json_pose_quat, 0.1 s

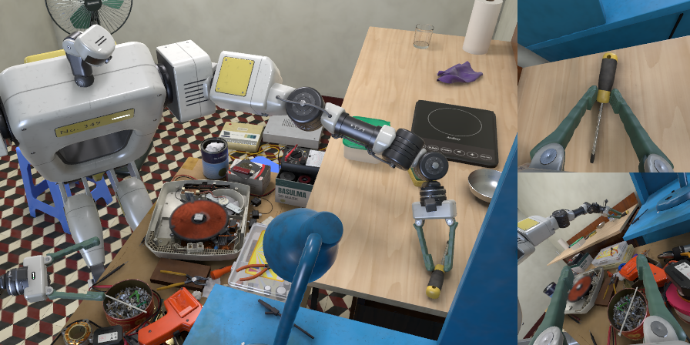R 484 -118 56, 21 98 -7, 89 -22 -41, 124. L 855 639 26, 61 -25 -75, -73 -56 -40, 25. Camera 1375 -150 988, -69 37 -62, 47 88 0
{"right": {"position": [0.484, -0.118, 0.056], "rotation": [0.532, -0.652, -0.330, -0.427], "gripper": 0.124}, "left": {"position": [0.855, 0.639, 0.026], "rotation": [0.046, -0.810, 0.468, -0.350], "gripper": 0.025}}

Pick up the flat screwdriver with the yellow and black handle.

{"right": {"position": [0.485, -0.117, 0.056], "rotation": [0.532, -0.653, -0.330, -0.427]}, "left": {"position": [0.856, 0.639, 0.022], "gripper": 0.000}}
